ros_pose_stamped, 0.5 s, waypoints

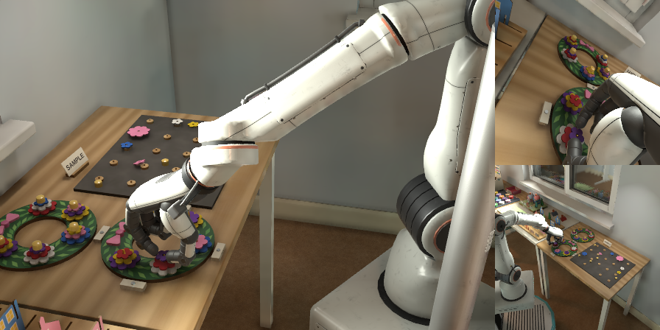R 382 354 30, 0 0 -100, 96 29 0, 9, tips 25 43 155, 25 85 157, 9 62 98, -14 58 87, -31 57 79. Base. Camera -297 754 683, 64 -57 -52, -67 -74 -2
pose: {position: {x: 0.3820, y: 0.3540, z: 0.0297}, orientation: {x: 0.596, y: 0.803, z: 0.002, w: 0.002}}
gripper: {position: 0.0090}
thumb: {thumb_x: 0.0249, thumb_y: 0.0432, thumb_z: 0.1546}
index: {index_x: 0.0253, index_y: 0.0855, index_z: 0.1567}
middle: {middle_x: 0.0091, middle_y: 0.0617, middle_z: 0.0977}
ring: {ring_x: -0.0145, ring_y: 0.0579, ring_z: 0.0873}
little: {little_x: -0.0307, little_y: 0.0568, little_z: 0.0788}
base: {forward: 0.0000, left: 0.0000, turn_left: 0.000}

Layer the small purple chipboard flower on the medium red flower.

pose: {position: {x: 0.3818, y: 0.3539, z: 0.0224}, orientation: {x: 0.596, y: 0.803, z: 0.002, w: 0.002}}
gripper: {position: 0.0067}
thumb: {thumb_x: 0.0251, thumb_y: 0.0450, thumb_z: 0.1539}
index: {index_x: 0.0254, index_y: 0.0844, index_z: 0.1562}
middle: {middle_x: 0.0090, middle_y: 0.0617, middle_z: 0.0976}
ring: {ring_x: -0.0143, ring_y: 0.0582, ring_z: 0.0876}
little: {little_x: -0.0295, little_y: 0.0569, little_z: 0.0790}
base: {forward: 0.0001, left: 0.0002, turn_left: 0.000}
